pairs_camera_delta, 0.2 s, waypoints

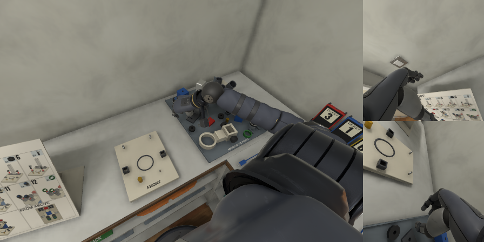R 4 -20 731, 3 36 93, -99 -9 7, 16, tips 15 25 124, 15 68 125, 6 43 74, -10 40 66, -21 39 60. L -475 -8 268, 0 64 77, 65 59 -49, 96, tips 15 12 123, 21 -106 124, 4 -106 125, -13 -107 122, -28 -104 102. Base. Head -40 50. Camera 645, 0 -64 -77

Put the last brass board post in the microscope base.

R: position x=+52 y=-13 z=+10 rotation rx=-1.0 ry=-1.0 rz=-1.2 grip=-1 thumb thumb_x=+0 thumb_y=+0 thumb_z=+0 index index_x=+0 index_y=+0 index_z=+0 middle middle_x=-1 middle_y=+0 middle_z=+1 little little_x=-1 little_y=+0 little_z=+0 | L: position x=+0 y=+0 z=+0 | base forward=+0 left=+0 turn_left=+0.0 | head pan=+0.1 tilt=-0.2
